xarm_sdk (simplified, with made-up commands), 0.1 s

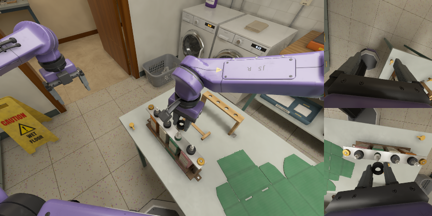R 399 -22 228, 0 0 -100, 46 89 0, 32. L 464 401 257, 0 1 -100, 79 -61 -1, 94. Base. Camera 125 11 650, 62 8 -78, 13 -99 0
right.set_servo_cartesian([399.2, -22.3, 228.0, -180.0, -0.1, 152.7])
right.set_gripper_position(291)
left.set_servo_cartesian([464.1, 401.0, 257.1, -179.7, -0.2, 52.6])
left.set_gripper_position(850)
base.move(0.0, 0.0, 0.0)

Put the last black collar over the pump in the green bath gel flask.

right.set_servo_cartesian([392.8, -19.4, 213.2, -180.0, -0.1, 152.7])
right.set_gripper_position(201)
left.set_servo_cartesian([464.1, 400.7, 257.2, -179.7, -0.2, 52.6])
base.move(-0.1, 0.0, 0.0)
